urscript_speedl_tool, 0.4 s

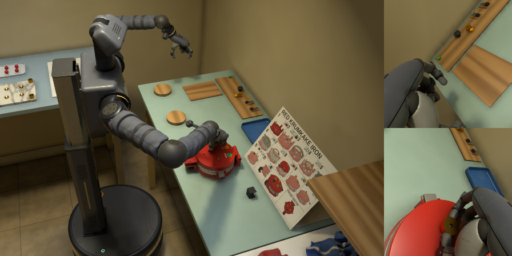R 143 1219 1264, 0 100 0, 45 0 89, 12, tips 17 28 106, 17 65 108, 6 45 62, -10 42 56, -22 41 51. L -14 1112 1846, 0 100 0, -100 0 -3, 42, tips 15 -7 118, 15 -86 120, 7 -43 74, -10 -40 66, -21 -39 59. Base. Camera 1295, 2 66 75, 100 -4 0

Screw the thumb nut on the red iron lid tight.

speedl(in_tool([-0.001, -0.003, 0.000, 0.01, -0.01, 1.32]), a=5) # right
rq_move(255) # right
set_thumb([0.000, 0.000, 0.000]) # right
set_index([0.000, 0.000, 0.000]) # right
set_middle([0.000, 0.000, 0.000]) # right
set_ring([0.000, 0.000, 0.000]) # right
set_little([0.000, 0.000, 0.000]) # right
speedl(in_tool([0.000, 0.000, 0.000, 0.00, 0.00, 0.00]), a=5) # left
rq_move(143) # left
set_thumb([0.000, 0.000, 0.000]) # left
set_index([0.000, 0.000, 0.000]) # left
set_middle([0.000, 0.000, 0.000]) # left
set_ring([0.000, 0.000, 0.000]) # left
set_little([0.000, 0.000, 0.000]) # left
set_base([0.000, 0.000, 0.000])
